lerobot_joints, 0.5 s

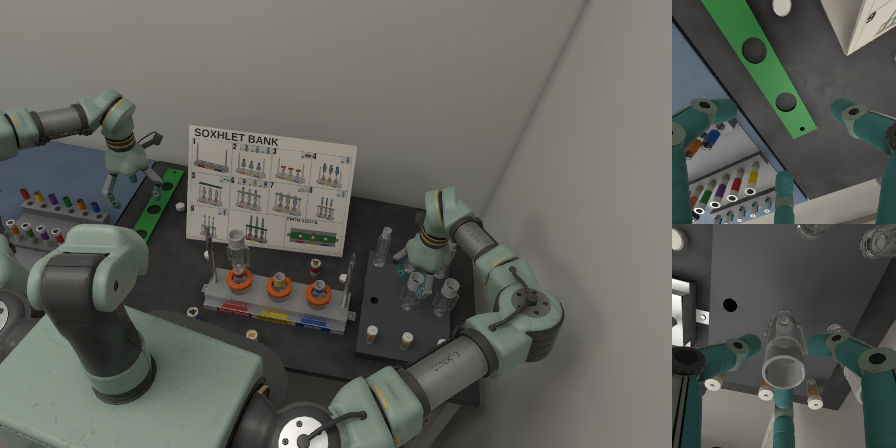R joints 99 46 -107 87 -112 96 -75, 548 -310 138, -1 1 -100, -10 -100 0, 45, tips 0 -31 146, 27 15 146, -26 15 146. L joints 103 56 -111 86 -111 96 -80, 526 401 148, 0 0 -100, 19 -98 0, 87, tips 0 52 146, 45 -26 146, -45 -26 146. Torso joints 343. Base. Camera -136 -253 1008, 66 14 -74, 32 -94 10
{"right_j1.pos": 99.0, "right_j2.pos": 46.3, "right_j3.pos": -106.8, "right_j4.pos": 86.6, "right_j5.pos": -111.8, "right_j6.pos": 95.9, "right_j7.pos": -74.7, "right_grip.pos": 32, "right_thumb_x.pos": 0.0, "right_thumb_y.pos": -30.7, "right_thumb_z.pos": 146.3, "right_index_x.pos": 26.8, "right_index_y.pos": 15.3, "right_index_z.pos": 146.5, "right_middle_x.pos": -26.5, "right_middle_y.pos": 15.3, "right_middle_z.pos": 146.4, "left_j1.pos": 103.3, "left_j2.pos": 55.9, "left_j3.pos": -111.1, "left_j4.pos": 86.1, "left_j5.pos": -111.3, "left_j6.pos": 96.5, "left_j7.pos": -79.9, "left_grip.pos": 62, "left_thumb_x.pos": 0.0, "left_thumb_y.pos": 51.8, "left_thumb_z.pos": 146.5, "left_index_x.pos": 44.7, "left_index_y.pos": -26.0, "left_index_z.pos": 146.1, "left_middle_x.pos": -44.9, "left_middle_y.pos": -25.5, "left_middle_z.pos": 146.4, "t1.pos": 342.8, "forward.pos": 0.0, "left.pos": 0.0, "turn_left.pos": 0.0}

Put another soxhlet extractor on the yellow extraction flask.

{"right_j1.pos": 98.6, "right_j2.pos": 46.4, "right_j3.pos": -106.8, "right_j4.pos": 86.9, "right_j5.pos": -111.9, "right_j6.pos": 95.5, "right_j7.pos": -74.3, "right_grip.pos": 17, "right_thumb_x.pos": 0.0, "right_thumb_y.pos": -19.4, "right_thumb_z.pos": 146.2, "right_index_x.pos": 16.6, "right_index_y.pos": 9.1, "right_index_z.pos": 146.5, "right_middle_x.pos": -16.3, "right_middle_y.pos": 9.1, "right_middle_z.pos": 146.4, "left_j1.pos": 103.3, "left_j2.pos": 55.9, "left_j3.pos": -111.1, "left_j4.pos": 86.1, "left_j5.pos": -111.3, "left_j6.pos": 96.5, "left_j7.pos": -79.9, "left_grip.pos": 62, "left_thumb_x.pos": 0.0, "left_thumb_y.pos": 51.5, "left_thumb_z.pos": 146.4, "left_index_x.pos": 44.7, "left_index_y.pos": -25.9, "left_index_z.pos": 146.0, "left_middle_x.pos": -45.3, "left_middle_y.pos": -25.5, "left_middle_z.pos": 146.3, "t1.pos": 342.8, "forward.pos": 0.0, "left.pos": 0.1, "turn_left.pos": 0.0}
